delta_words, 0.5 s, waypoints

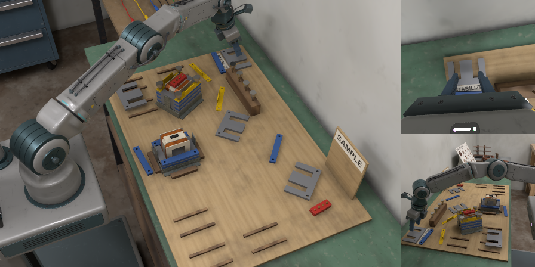R 118 1065 1329, 31 94 14, 33 3 -94, 47. Base. Camera 1138, 0 76 66, 100 1 0

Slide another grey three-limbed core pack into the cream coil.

R right 1 down 45 away 8 ccw 1 B500500500
